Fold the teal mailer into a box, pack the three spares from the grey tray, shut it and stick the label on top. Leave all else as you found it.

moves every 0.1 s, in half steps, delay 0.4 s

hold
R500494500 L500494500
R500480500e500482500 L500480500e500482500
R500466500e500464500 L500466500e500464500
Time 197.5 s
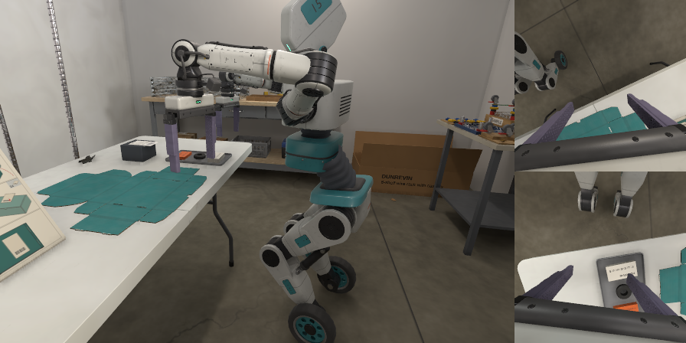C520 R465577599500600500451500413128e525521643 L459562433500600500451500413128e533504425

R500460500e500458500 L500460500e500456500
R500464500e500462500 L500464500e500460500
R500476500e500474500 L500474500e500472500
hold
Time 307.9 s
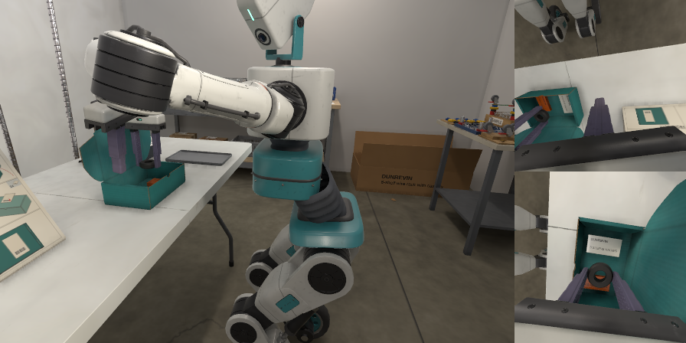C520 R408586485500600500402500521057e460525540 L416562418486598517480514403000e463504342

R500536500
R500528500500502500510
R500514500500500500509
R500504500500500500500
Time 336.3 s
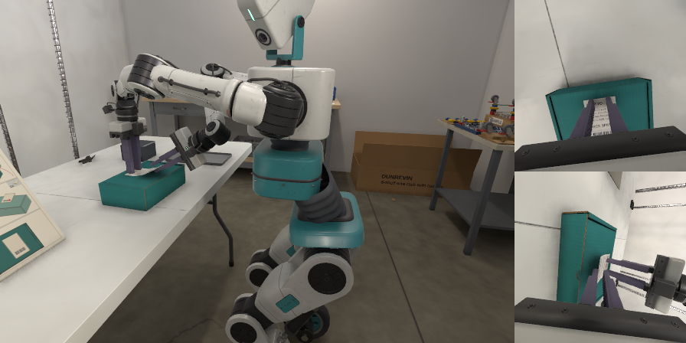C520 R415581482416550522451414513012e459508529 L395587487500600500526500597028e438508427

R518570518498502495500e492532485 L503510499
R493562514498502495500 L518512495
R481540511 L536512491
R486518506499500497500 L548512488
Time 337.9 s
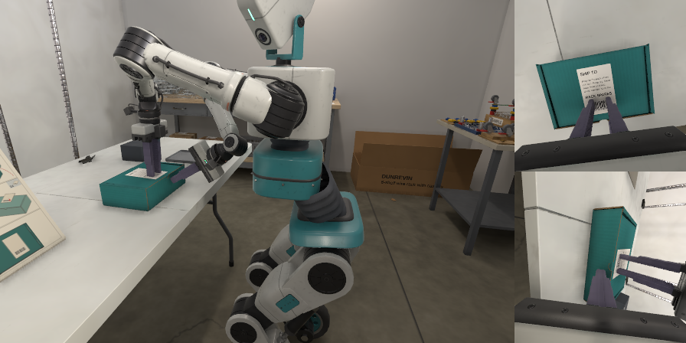C520 R428594485418553522449415514000e458509521 L415588482498600501526500597028e438495414

R527472504499500497540 L511472492500500496540
R526458524497500488540 L501452474504500497540
R515448547495500478540 L498448453506500496540
R506444561492500470540 L495450437508500497540
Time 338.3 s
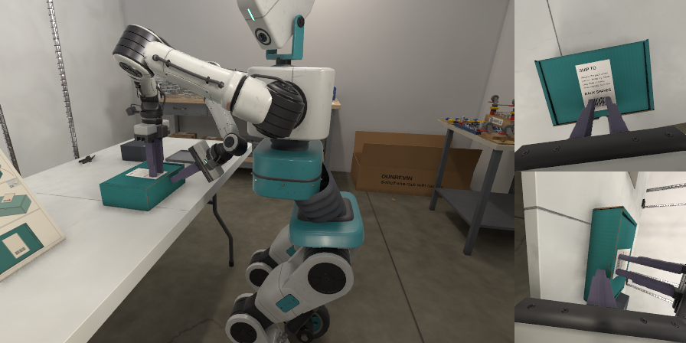C520 R428594485418553522449415514000e458509521 L416588481498600500526500597028e438495414

R502442565492502467540 L494452430508500497534
R501442567492502470540 L495450429509500495500
R501442567492500470534 L495452429509500495500
R499442566493500468500 L494452426508500497500
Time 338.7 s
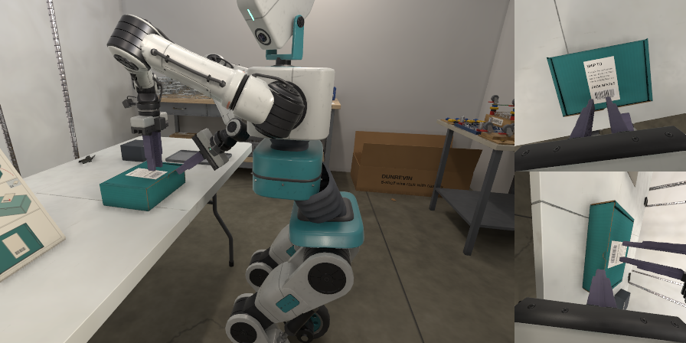C520 R433584492425563520439422516003e464496540 L416578474500600504526497597046e440489401

R500446560492500470500 L496456431508500497500
R502466537495500482500 L498474459
R500490513 L500492487
hold
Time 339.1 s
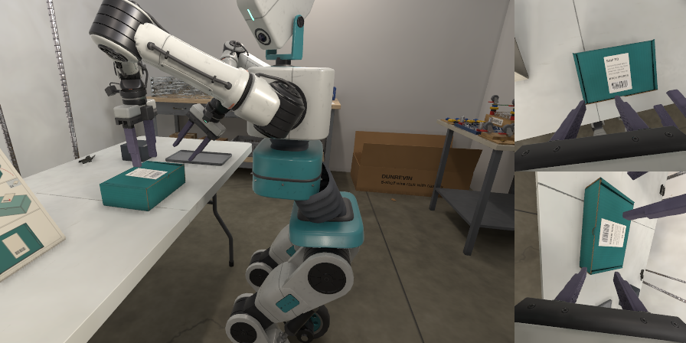C520 R433571506442580516422440521070e484487567 L415567458502599511525489596070e444487381

hold
R502500501500500500500
hold
hold
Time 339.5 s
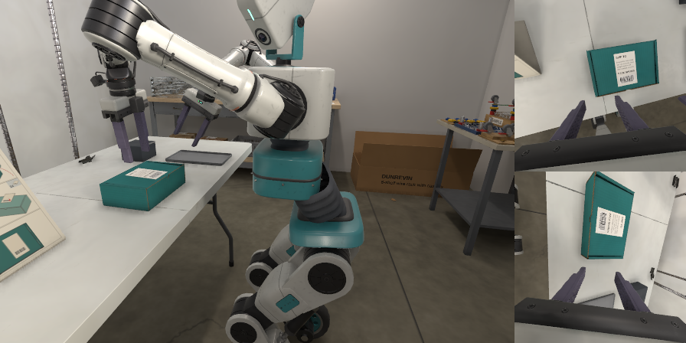C520 R433565513452587513416450522070e490487573 L415562451503599514525486596070e446487375

hold
hold
hold
hold
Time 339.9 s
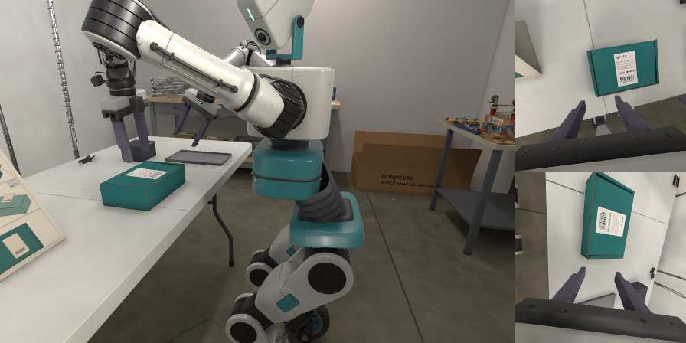C520 R434565513452587513416450522070e490487573 L415562451503599514525486596070e446487375

hold
hold
hold
hold
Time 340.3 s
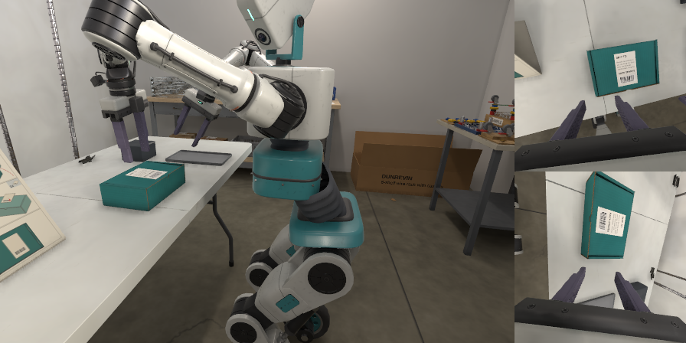C520 R434565513452587513416450522070e490487573 L415562451503599514525486596070e446487375

hold
hold
hold
hold
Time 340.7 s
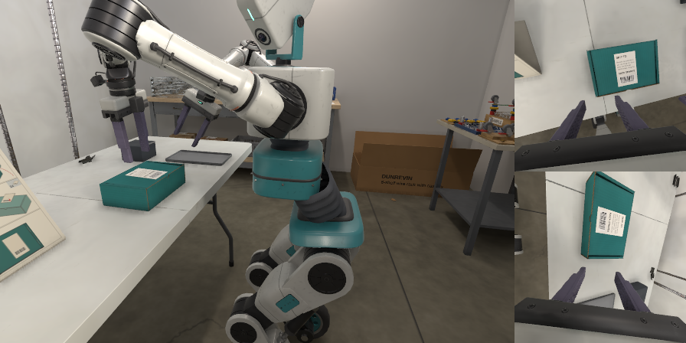C520 R434565513452587513416450522070e490487573 L415562451503599514525486596070e446487375

done
